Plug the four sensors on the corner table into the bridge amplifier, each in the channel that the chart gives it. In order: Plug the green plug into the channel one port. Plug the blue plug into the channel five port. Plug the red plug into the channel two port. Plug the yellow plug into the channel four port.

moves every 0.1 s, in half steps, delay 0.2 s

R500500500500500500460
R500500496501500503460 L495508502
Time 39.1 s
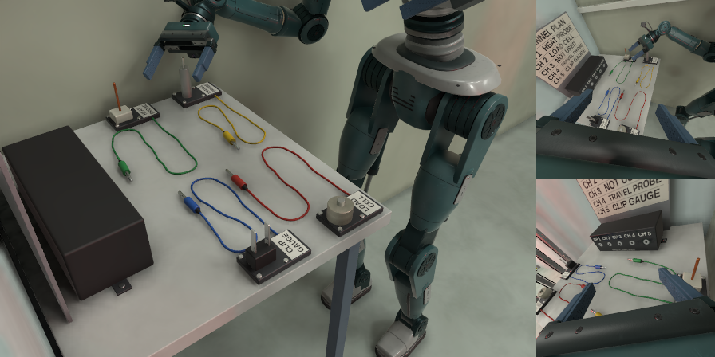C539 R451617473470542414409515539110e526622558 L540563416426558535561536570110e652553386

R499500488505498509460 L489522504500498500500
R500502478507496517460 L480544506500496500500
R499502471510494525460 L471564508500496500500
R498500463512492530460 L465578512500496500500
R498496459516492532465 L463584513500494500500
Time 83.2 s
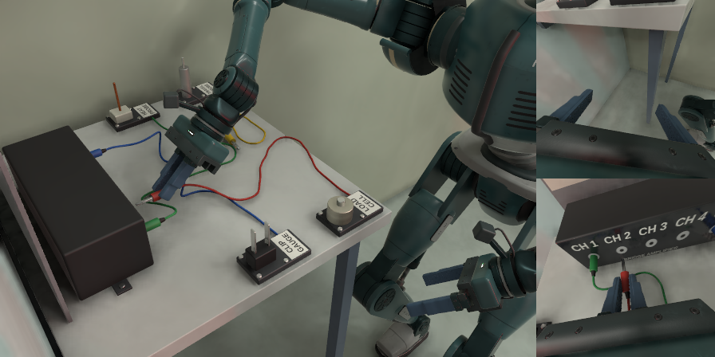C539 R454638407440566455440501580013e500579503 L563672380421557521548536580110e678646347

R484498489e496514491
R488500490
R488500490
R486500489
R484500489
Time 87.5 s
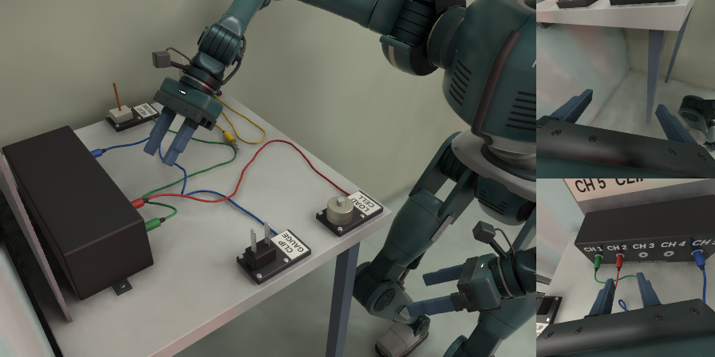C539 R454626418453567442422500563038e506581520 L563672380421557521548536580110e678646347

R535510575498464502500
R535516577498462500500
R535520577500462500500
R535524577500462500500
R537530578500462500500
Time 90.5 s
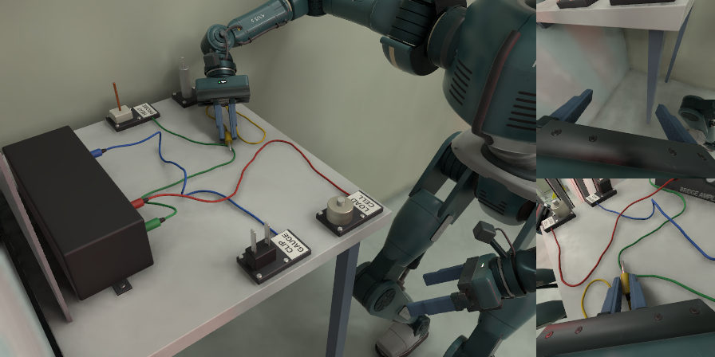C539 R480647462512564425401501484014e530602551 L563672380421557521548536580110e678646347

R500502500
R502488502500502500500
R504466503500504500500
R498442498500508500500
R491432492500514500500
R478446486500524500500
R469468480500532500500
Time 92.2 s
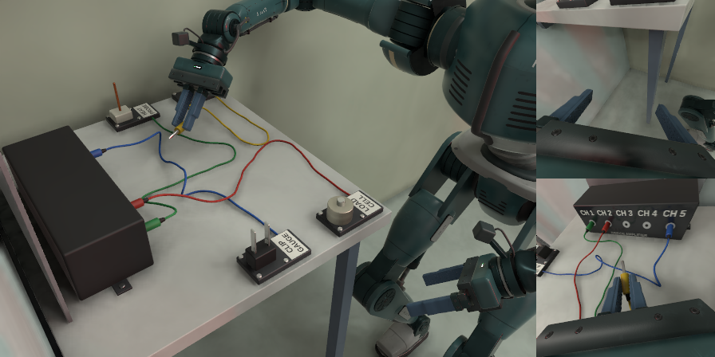C539 R457631447463565433413500549014e521596544 L563672380421557521548536580110e678646347

R455510470500534500500e463478455
R459512470500528500500e466476453
R457516470500522500500
R457520468500518500500
R461520469500514500500
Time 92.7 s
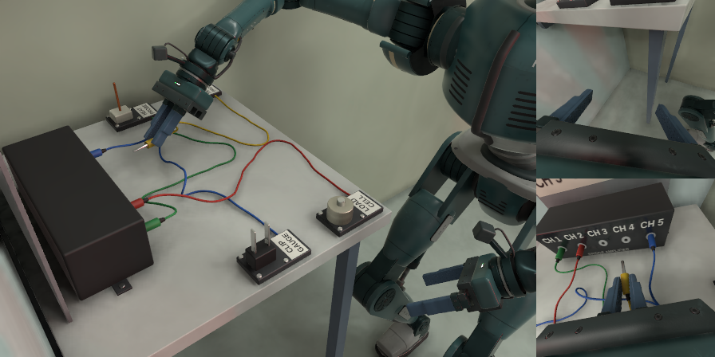C539 R443634438444565449433500574014e510590530 L563672380421558521548536580110e678646347

R470516476500510500500
R484510487
hold
R500500500
hold
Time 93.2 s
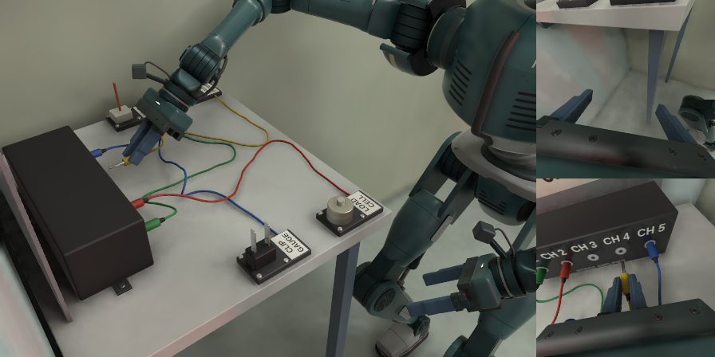C539 R436638432439565454440500580014e505589522 L562672380421557521548536580110e678646347

R498500500
R493500495500502498500
R486500487
R482500485502502498500
R484500487
R486500489
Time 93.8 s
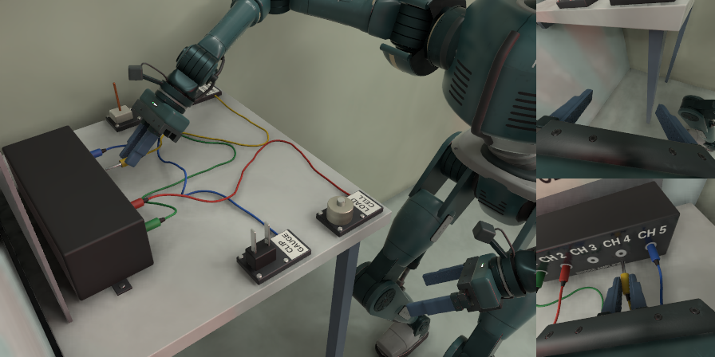C539 R434638430439565455441501580014e503588518 L563672380421557521548536580110e678646347

R486500489
R484500489
R484498489
R480502486
R482500487
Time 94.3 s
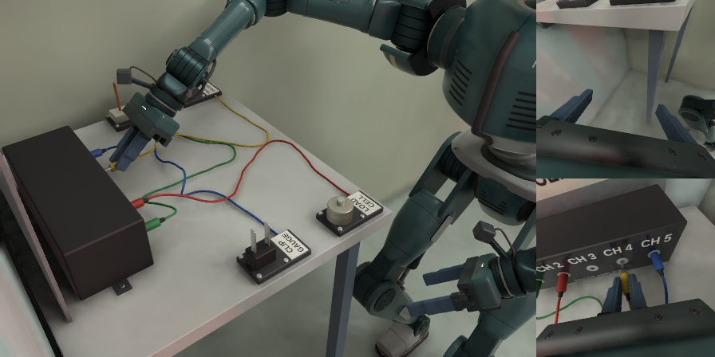C539 R430638427439566455441500581014e502588515 L563672380421557521548537580110e678646347

R480500486e494494479
R482502487e494494479
R480502486e495496481
R480502486
R484502489
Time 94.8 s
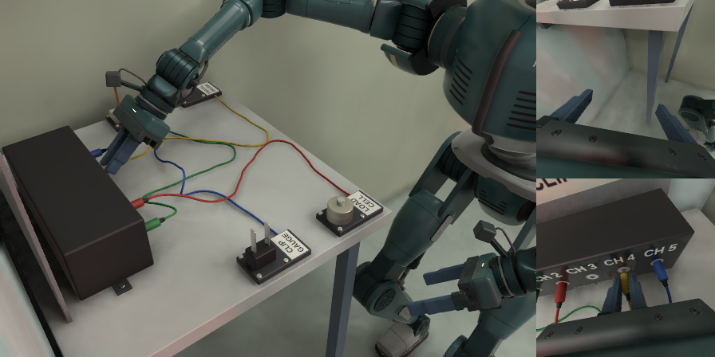C539 R426638425440566456441500581014e500587509 L563672380421557521548537580110e678646347

R486502489
hold
R486502489
R489502494
R494502497
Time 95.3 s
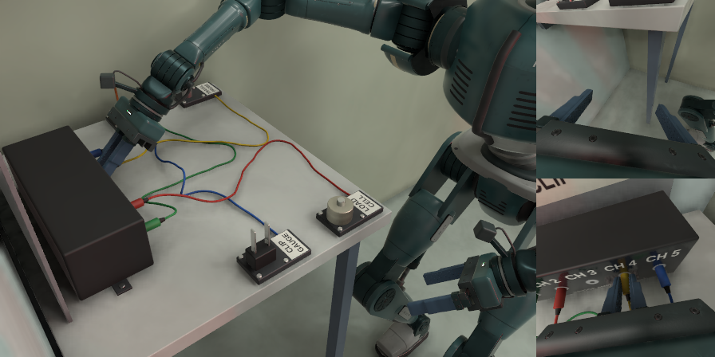C539 R425638424440567456441500581014e500587508 L563672380421557521548537580110e678646347

R500502500
R504500503
R504500503
hold
hold
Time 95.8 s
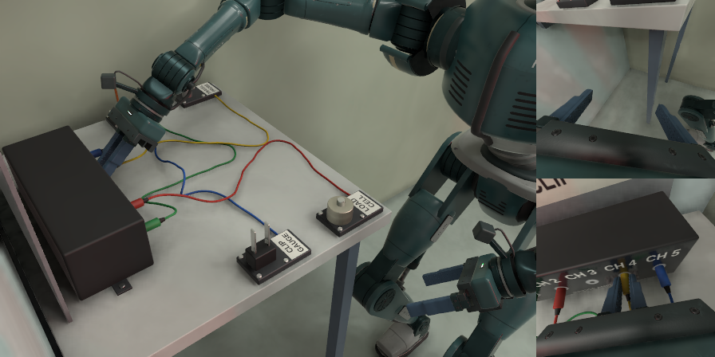C539 R425638424439566456441500581014e500587509 L562672380421558521548536580110e678646347

R500498500
hold
hold
hold
R502500502500500500510
hold
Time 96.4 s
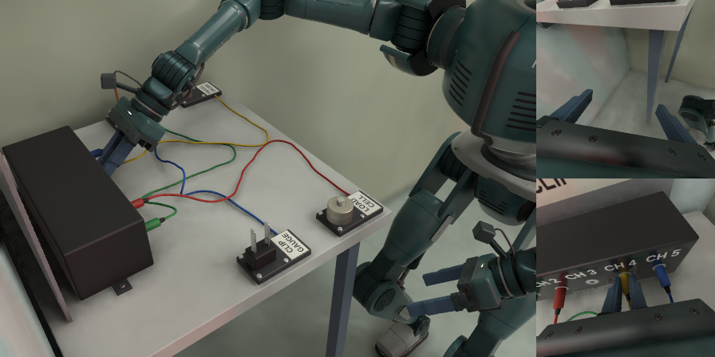C539 R425638424439566456441500581014e500587509 L562672380421557521548536580110e678646347

hold
R500500500
R502494502500500500514
R509480506
R516462511
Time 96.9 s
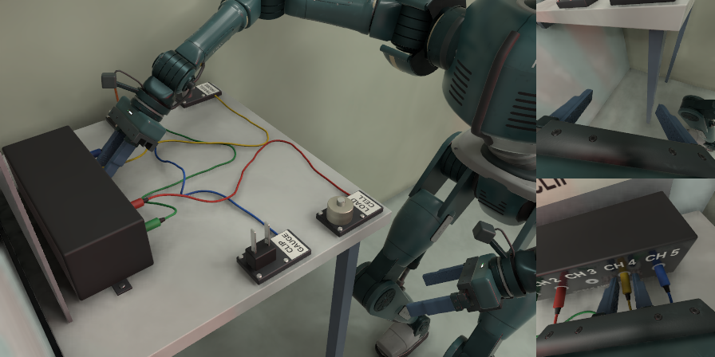C539 R425638424439566456441500581032e500587509 L562672380421557521548536580110e678646347

R525446519498498502500
R537440529
R555446542
R568456551
R572462554
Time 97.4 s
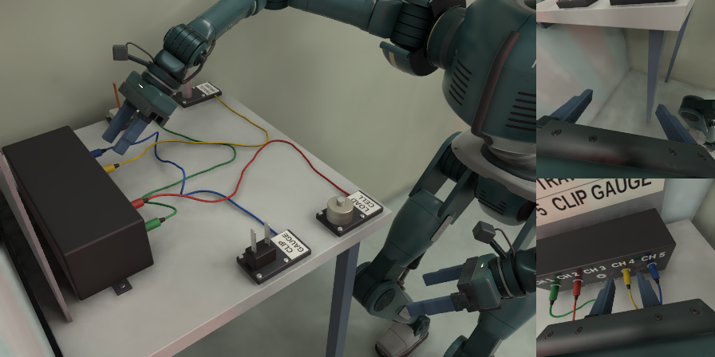C539 R434625431439565454440500580038e505585521 L562672380421557521548536580110e678646347

R563468548
R549476535
R531488522502500498500
R513496508
hold
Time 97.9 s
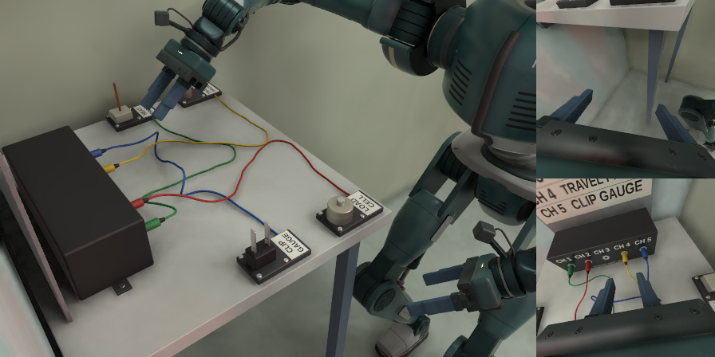C539 R448617441439565454440500580038e512589533 L563672380421557521548536580110e678646347

R500500500
hold
hold
hold
hold
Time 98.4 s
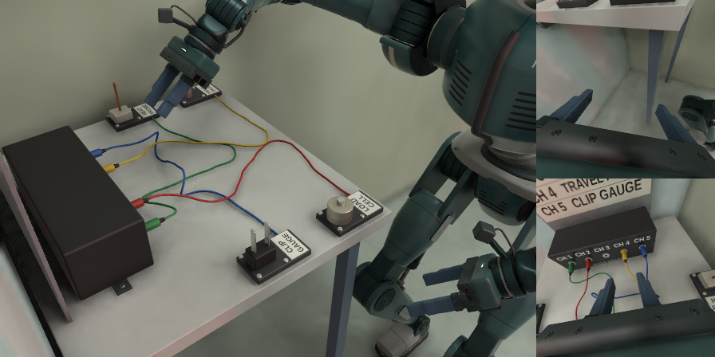C539 R449617442440566455440500580038e513589534 L563672380421557521548536580110e678646347

hold
hold
hold
hold
hold
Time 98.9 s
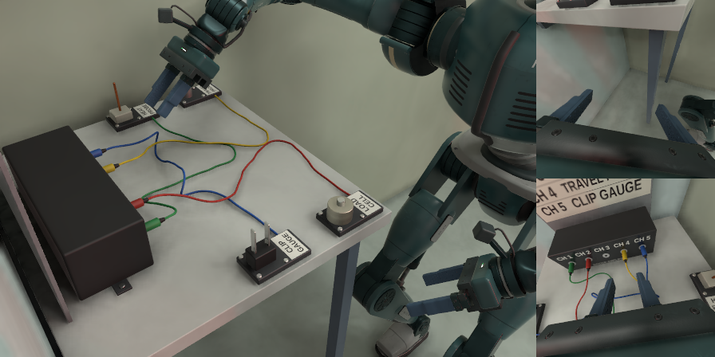C539 R449617442440566455440500580038e513589534 L563672380421557521548536580110e678646347

done
